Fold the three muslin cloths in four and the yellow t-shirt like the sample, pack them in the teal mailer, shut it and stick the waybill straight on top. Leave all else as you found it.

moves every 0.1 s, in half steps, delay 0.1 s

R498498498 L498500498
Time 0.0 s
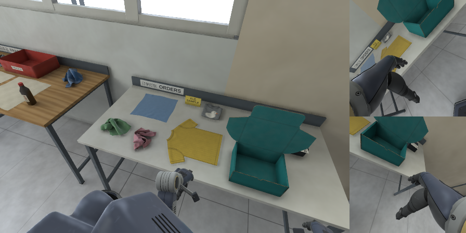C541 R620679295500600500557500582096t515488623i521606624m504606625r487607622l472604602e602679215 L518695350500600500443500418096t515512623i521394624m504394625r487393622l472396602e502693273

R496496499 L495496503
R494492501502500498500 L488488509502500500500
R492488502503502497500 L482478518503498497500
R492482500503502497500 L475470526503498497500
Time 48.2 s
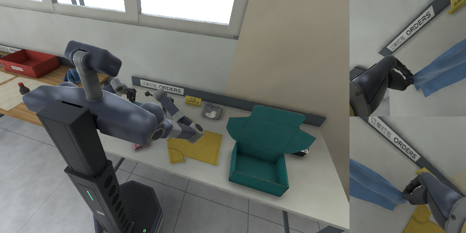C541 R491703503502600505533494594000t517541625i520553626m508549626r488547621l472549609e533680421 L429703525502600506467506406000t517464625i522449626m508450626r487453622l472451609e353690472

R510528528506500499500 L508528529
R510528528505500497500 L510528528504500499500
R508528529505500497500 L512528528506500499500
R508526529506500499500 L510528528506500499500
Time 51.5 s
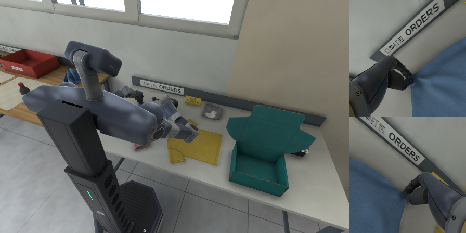C541 R499723527505598516532483593000t517541625i521553626m504550626r487549622l472550609e527683425 L437723549506599516467517407000t516464625i518449626m507450626r487451622l472450609e360691474

Rt498480500i500519499m500522499r499526502l500522500 Lt499515500i502482501m498481500r500477500l499478501
Rt499477500i500519499m500522500r500518500 Lt498518500i501478498m499483499l500484500
Rt499482501i500513500m500512500r501510499 Lt499515500i500484498m499487499r501490499l501493499
Rt500494500i500504500r501503498l501506499 Lt500505500i500493499r501495499l502495499
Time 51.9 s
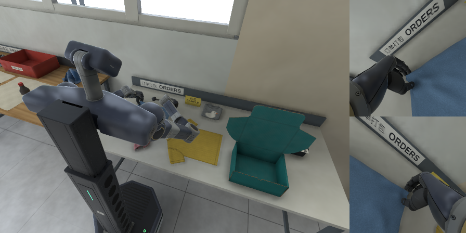C541 R500723527506598516532483593033t515523624i521571625m504571625r487571623l471571610e527683425 L437723549506599516467517407030t515477624i521431625m504432625r487430622l471429610e360691474

Li500499500m500497500l501496499
Rt500501500l501502500 Li500501501
hold
hold
hold
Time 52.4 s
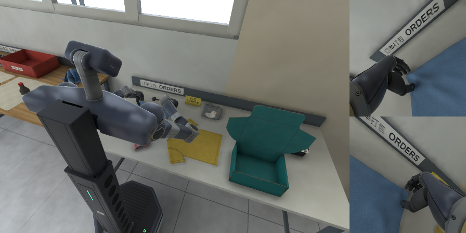C541 R499723527506598516532483593037t515521624i521572625m504573625r487573622l473575609e527683425 L437723549506599516467517407036t515479624i521428626m504428625r488427621l472425609e360691474

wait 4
R500490500 L498490500
R502480500498500500500 L498480502
R502468500e509478514 L498468502498500500500
R504460501496500501500 L498460500497500503500
R504456499494496501500 L498456502495504503500
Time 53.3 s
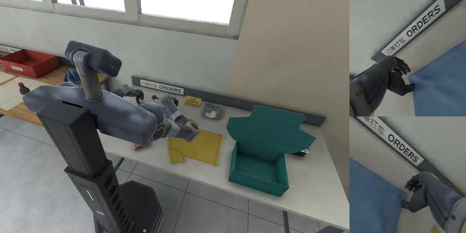C541 R500718528505599515532484593037t515521624i521572625m504573625r487573622l473575609e529679427 L437718550506599515467516407036t515479624i521428626m504428625r488427621l472425609e360688476

R500456498494490501500 L498456500495510503500
R499458494494482501500 L498458498495518503500
R498460490494478499500 L497460497495522503500
R497462484494476499500 L499460494495524503500e488468519
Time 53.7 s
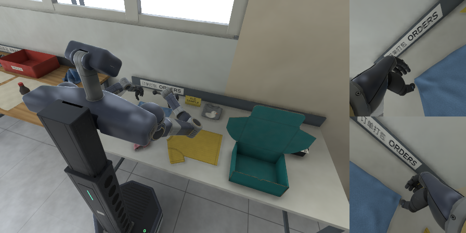C541 R500710527503599511525488596037t515521624i521572625m504573625r487573622l473575609e531675428 L437710550504599511460512409036t515479624i521428626m504428625r488427621l472425609e359684480

R494464481494476501500 L498464492495524503500e488468519
R491466475494476501500 L498468490495524503500
R490468472494476499500 L497470488495524503500
R487472468492474502500 L497470484495524503500
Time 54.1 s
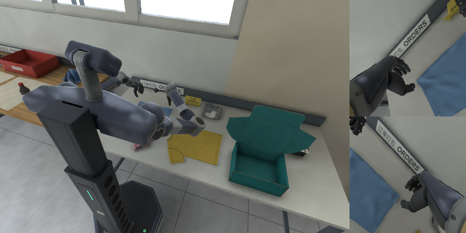C541 R499702523502600507508493599037t515521624i521572625m504573625r487573622l473575609e535671427 L436702549503600506444507418036t515479624i521428626m504428625r488427621l472425609e357678484

R486476466492476502500e516482490 L496474482495524503500
R486480464494478501500e514484489 L499480484495522503500
R488486466494482499500 L499486484495520503500
R488490474496486501500 L501490485496514501500
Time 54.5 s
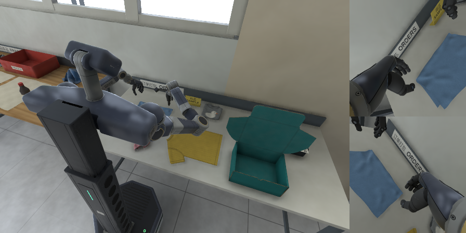C541 R495697515500600502488498599037t515521624i521572625m504573625r487573622l473575609e539667424 L436697545501600502428501430036t515479624i521428626m504428625r488427621l472425609e355673486

R492494481498490500500 L500494490498510500500
R495498489
hold
hold
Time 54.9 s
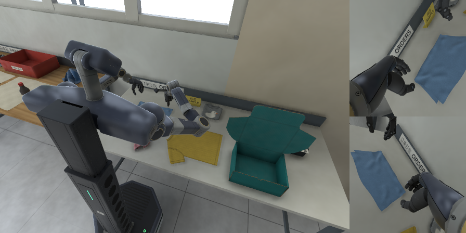C541 R494696512500600501482500598037t515521624i521572625m504573625r487573622l473575609e539667423 L436696543500600500424500435036t515479624i521428626m504428625r488427621l472425609e355673486

hold
R495498497500496500500 L503500497500504500500
R489498496500492500500 L508500498500508500500
R484500493502486498500 L513498501502512502500
R478502493502482498500 L519500502504518501500
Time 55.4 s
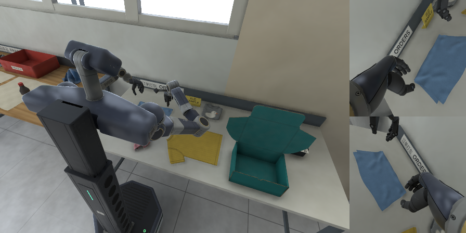C541 R493696512501600501478500597037t515521624i521572625m504573625r487573622l473575609e539668423 L437696544500600500421500438036t515479624i521428626m504428625r488427621l472425609e357672487

R474504493503478497500 L523504501502522500500
R472504494503476495500 L525504501502524500500
R472506492503476495500 L525506501504524501500
R470508494503476497500 L524508499504524501500
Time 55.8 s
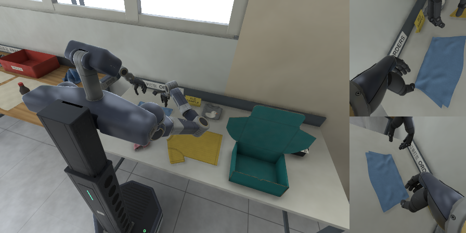C541 R488697511503600502463499593037t515521624i521572625m504573625r487573622l473575609e539668424 L442697544499600502413500450036t515479624i521428626m504428625r488427621l472425609e359672488

R470510494503474497500e496500509 L526510498504526499500
R470512494501474496500e496498509 L526512498504526499500
R471514496502476498500e492502510 L526514498502524502500
R471516498503476497500 L526514496502524502500
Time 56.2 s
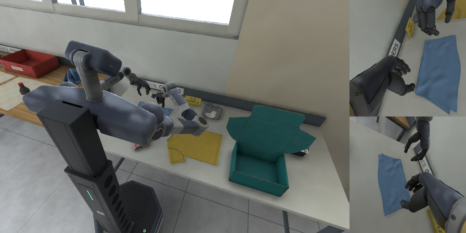C541 R482699510505600505446499584037t515521624i521572625m504573625r487573622l473575609e538668425 L447699545500600505405501468036t515479624i521428626m504428625r488427621l472425609e364671490

R473518498503474495500 L526516496504526499500
R471516500503474495500 L526518496504526499500
R471518500503476497500 L525520494502524502500
R473520500503476497500 L525520492502524502500
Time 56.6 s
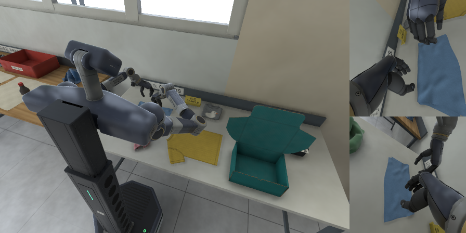C541 R475703510507599508431499572037t515521624i521572625m504573625r487573622l473575609e535669427 L453703544500600507401501487036t515479624i521428626m504428625r488427621l472425609e370670491

R472520502503474497500 L525520491504526499500e526492507
R472522504503474497500 L525520491504526499500
R472524504503476495500 L525522491504524501500
R474524504501476496500 L525524491502524502500
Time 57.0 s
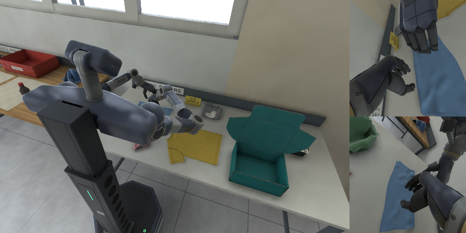C541 R469708512507599512418499557037t515521624i521572625m504573625r487573622l473575609e532671430 L459708543501600509400500506036t515479624i521428626m504428625r488427621l472425609e376669492

R475530506502478498500 L524530489502522500500
R475536508502480500500 L524536489502520500500
R477538507502482500500e481510514 L522540489502518500500
R479538505502484500500e482508512 L520536489502516500500
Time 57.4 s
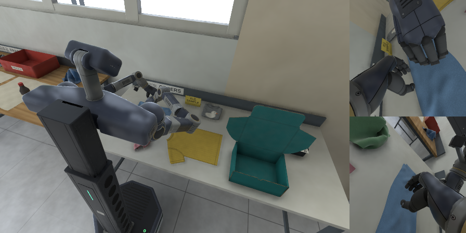C541 R463716514507599515409500541037t515521624i521572625m504573625r487573622l473575609e527673435 L465716541502599511403500525036t515479624i521428626m504428625r488427621l472425609e385670492

R484530503502488500500 L514528491502512500500
R488520503502492500500 L509520494502508500500
R494516499 L503516495
R498516498500498500500 L501514496
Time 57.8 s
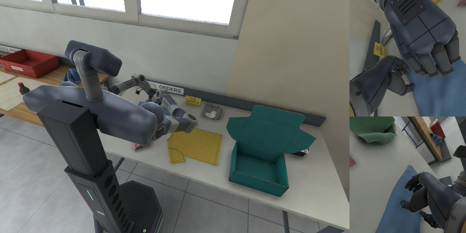C541 R460722515506598516406500533037t515521624i521572625m504573625r487573622l473575609e525675436 L468722540503599511406500533036t515479624i521428626m504428625r488427621l472425609e389670491

R500516498 L500512498
R500514498 L500510498
R500508498 L498506498
L498504498500500500500
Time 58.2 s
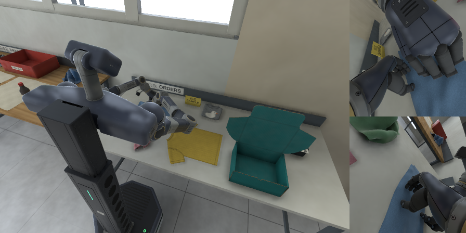C541 R460725515506598516406500533036t515521624i521572625m504573625r487573622l473575609e524676436 L469725540504599511406500533036t515479624i521429625m504428625r488427621l472425609e390671491

L498504498
hold
Rt500504500i500497500m500496500r500496500l500497500 Lt500496500i500504500m500504500r500503500l500505500
Ri500496500m500495500r500495500l500496500 Lt500495500i500505500r500504500
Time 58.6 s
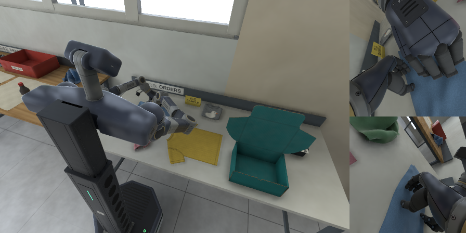C541 R460725515505598517406500533035t515522624i521572625m504572625r487572622l473574609e524676436 L469725540504599511406500533035t515479624i521429625m504428625r488427621l472426609e390671491

Rt500504500m500495500r500495500l500496500 Lt500495500m500504500r500504500l500505500
Rt500504500i500496500m500495500r500495500l500495500 Lt500496500i500505500m500504500r500504500l500505500
Ri500496500m500495500r500495500l500495500 Lt500496500i500505500m500504500r500504500l500505500
Rt500503500m500495500r500495500l500495500 Lt500496500m500504500r500504500l500505500
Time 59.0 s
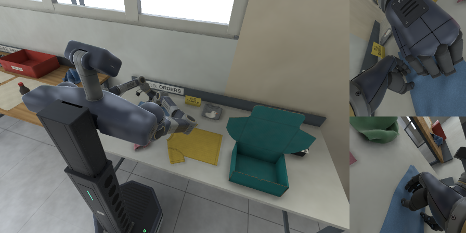C541 R460725515505598517406500533026t515526624i521568625m504566625r487567622l473569609e524676436 L469725540505599511406501533025t515474624i521433625m504433625r488432621l472432609e390671491

Rt500503500i500496500m500495500r500495500l500495500 Lt500496500i500505500m500504500r500504500l501505500
Rt500504500i500496500m500495500r500495500l500494500 Lt500495500i501505500m500504500r500504500l501505500
Rt500504500m500495500r500495500l500494500 Li501506500m500504500r500504500l500505500
Rt500504500i501496500m500495500r500495500l500494500 Lt500494499i500507499m500505500r500504500l500505500
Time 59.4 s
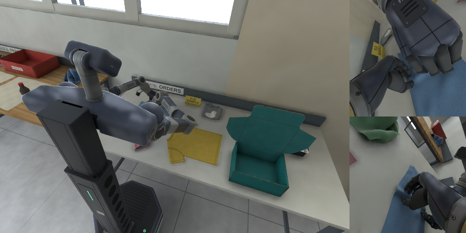C541 R460725515505598517406500533016t515530624i520563625m504559626r487560622l472561609e524676436 L469725540504599511406501533015t515469625i521439626m504439625r488437621l473439609e390671491

Rt500504500i501496500m500495500r500495500l500494500 Lt500495500i500506500m500505500r500504500l500505500
Rt500504500m500495499r500495500l500494500 Lt500495500i500506500m500505500r500504500l500505500
Rt500504500i500496500m500495499r500495500l500494500 Lt500496500i500506500m500505500r500504500l500505500
Rt500504500i500496500m500495500r500495500l500494500 Lt500494499i500507499m500505500r500504500l500505500
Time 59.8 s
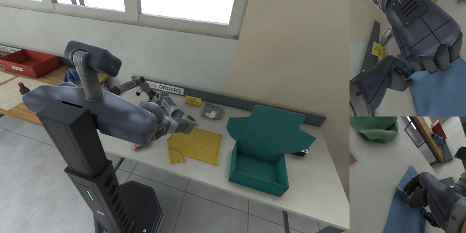C541 R460725515506598517406500533007t515535624i521559625m504553625r487554622l472554610e524676436 L469724540504599511406500533006t515466625i521444626m504444625r488442621l472445609e390671491

Rt500504500r500495500l500495500 Lt500493499i500507499m500505500r500504500l500505500
Rt500505500i500496500m500496500r500495500 Li500503499m500505500r500504500l500505500
Rt500505500m500495500 Lt500494500m500505500r500504500
Rt500506500i500496501 Lt500493500m500505500r500504500
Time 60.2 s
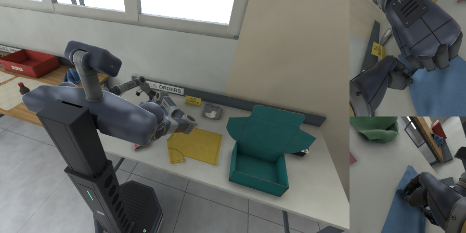C541 R460725515506598517406500533000t515538625i521555625m504550626r487548622l472549610e524676436 L469724540504599511406500533000t516463625i521447626m504449626r488446621l472450609e390671491

Rt500507499i500496500 Lt500488496i499509497m500503498r500506500
Rt500503499i500494500m500498499 Lt502476489i498516494m500506496
Rt500505498i500494498m500497498 Lt504467483i498522491m501510494
Rt501516495i499492497m500494497 Lm501509495
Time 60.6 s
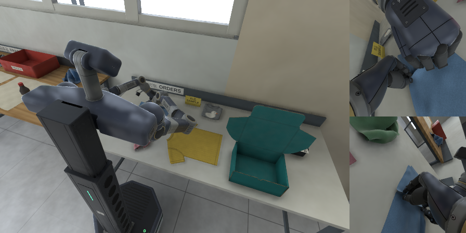C541 R460725515506598517406500533000t515537626i521553626m504549627r487547622l472549610e524676436 L469724540504599511406500533000t515461625i520448626m504451625r488452621l472451609e390671491

Rt503528488i499487494m501491495 Lt504467484
R502506498500500500500t505536483i498483492m501489494
hold
hold
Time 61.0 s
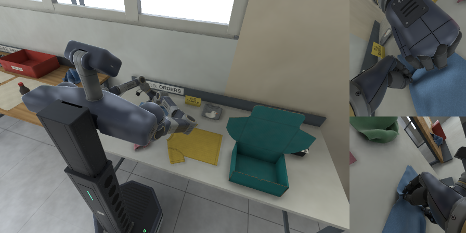C541 R460725515505598517406500533000t514540625i522551625m502549626r487547622l472549610e524677436 L469724540504599511406500533000t515461625i520449626m504451625r488453621l472451609e390671491

Rt505533484i497484492
hold
hold
hold
hold
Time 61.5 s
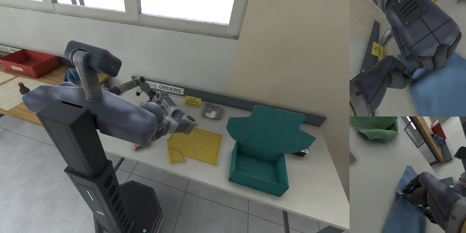C541 R460725515505598517406499533000t514541624i523551625m502549626r487547622l472549610e524677436 L469724540504599511406500533000t515461625i520449626m504451625r488453621l472451609e390671491

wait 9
R502498498 L496498499
R502490498 L496490499
R500476498i496485493 L498478498
R499464496 L500464498
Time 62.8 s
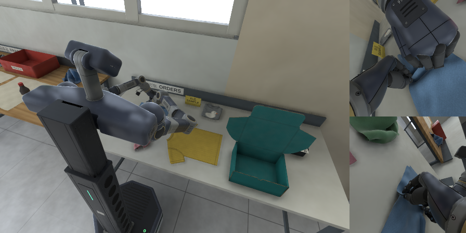C541 R460723515506598516406500533000t513542624i524550625m502549626r487547622l472549610e524676436 L469722540504599511406500533000t515460625i520448626m504451625r488453621l472451609e389670491

R499454496 L499454496
R499450496e509474512 L499452496
R498450498e509470512 L498452498
R500452498 L498450498
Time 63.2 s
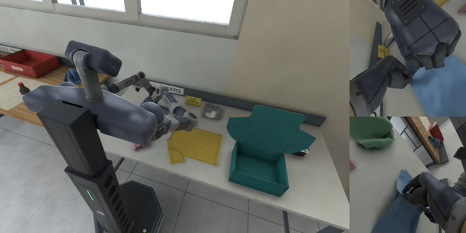C541 R460714515506598517406500533000t513542624i524550625m502549626r487547622l472549610e526672437 L469714540504599511406500533000t515460625i520448626m504451625r488453621l472451609e388668492

R497450497 L499450496
R499450494 L499452494e494476510
R499450494 L498452492
R497450495 L496450493
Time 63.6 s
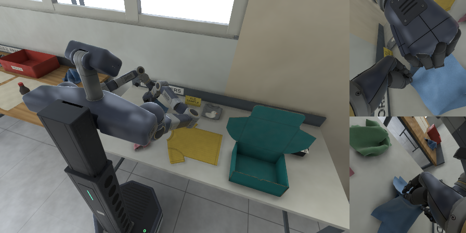C541 R460703514506598517406500533000t513542624i524550625m502549626r487547622l472549610e527667439 L468703539504599511406500533000t515460625i520448626m504451625r488453621l472451609e387664494

R496452493 L496450493
R496452493e504472509 L497452495
R498456492 L498456492
R498462492 L498462492
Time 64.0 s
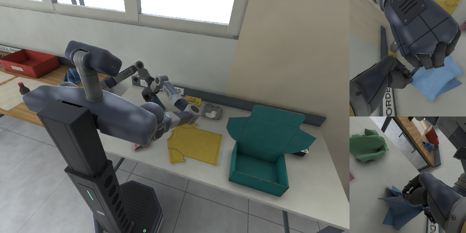C541 R459693513506598517406500533000t513542624i524550625m502549626r487547622l472549610e529662441 L468693538504599511406500533000t515460625i520448626m504451625r488453621l472451609e386660496

R499472494 L498472492
R499480496 L499480496
L498490498
R498496498 L499496496
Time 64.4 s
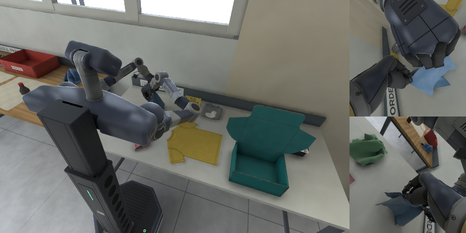C541 R459687512506598517406500533000t513542624i524550625m502549626r487547622l472549610e529659441 L468687538504599511406500533000t515460625i520448626m504451625r488453621l472451609e385657497

hold
hold
hold
hold
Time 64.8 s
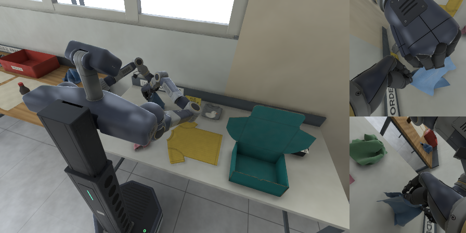C541 R459687513506598517406500533000t513542624i524550625m502549626r487547622l472549610e529658442 L468687537504599511406500533000t515460625i520448626m504451625r488453621l472451609e385657497

hold
hold
hold
hold
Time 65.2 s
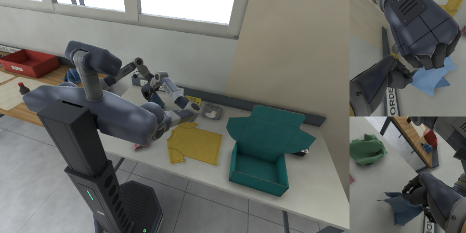C541 R459687513506598517406500533000t513542624i524550625m502549626r487547622l472549610e529658442 L468687537504599511406500533000t515460625i520448626m504451625r488453621l472451609e385657497

hold
hold
hold
hold
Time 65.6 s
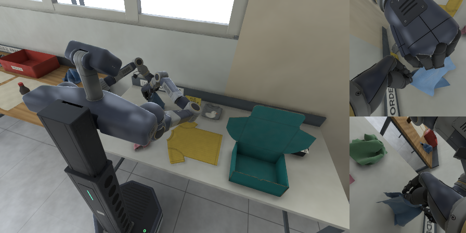C541 R459687513506598517406500533000t513542624i524550625m502549626r487547622l472549610e529658442 L468687537504599511406500533000t515460625i520448626m504451625r488453621l472451609e385657497

hold
hold
hold
hold
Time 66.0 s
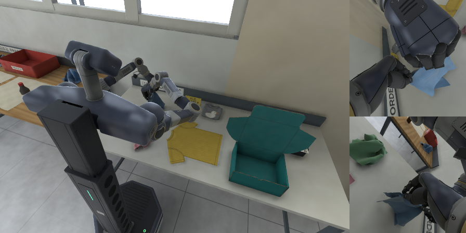C541 R459687513506598517406500533000t513542624i524550625m502549626r487547622l472549610e529658442 L468687537504599511406500533000t515460625i520448626m504451625r488453621l472451609e385657497

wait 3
Lt503474488i499515494m500504497r499496501l499496501
Lt501495496i501495500m500490500r499486502l498488501
Lt500515499i501483500m500481501r499477501l499478501
Lt500522500i502479499m501477501r500478500l501478500
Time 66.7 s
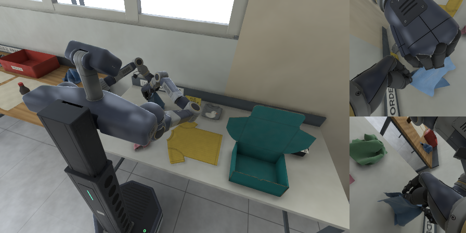C541 R459687513506598517406500533000t513542624i524550625m502549626r487547622l472549610e529658442 L468687537504599511406500533001t515459623i520444626m504443625r487441623l470441610e385657497

Lt500525501i501481499r501485499
Lt500512500m500490499r501492499l502493499
Lt500503500i500497500m500496500l501496499
hold
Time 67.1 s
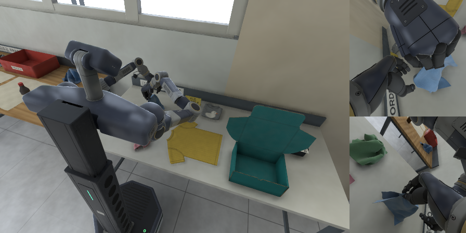C541 R459687513506598517406500533000t513542624i524550625m502549626r487547622l472549610e529658442 L468687537504599511406500533041t515482624i521425625m504426625r488425622l472425610e385657497

hold
hold
hold
hold
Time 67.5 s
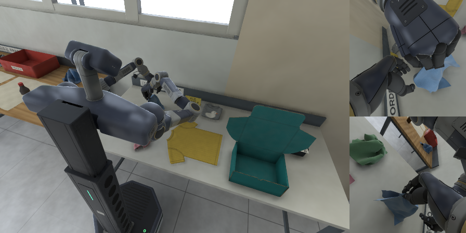C541 R459687513506598517406500533000t513542624i524550625m502549626r487547622l472549610e529658442 L468687537504599511406500533040t515481624i521426625m504425626r488425622l472423609e385657497

hold
hold
hold
hold
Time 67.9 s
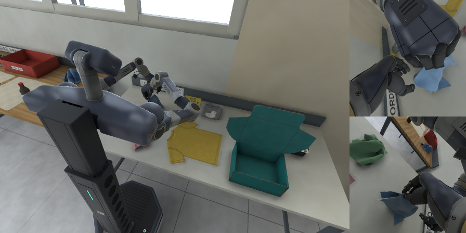C541 R459687513506598517406500533000t513542624i524550625m502549626r487547622l472549610e529658442 L468687537504599511406500533040t515481624i521426625m504425626r488425622l472423609e385657497

hold
hold
L492492500
L484486500498496500500
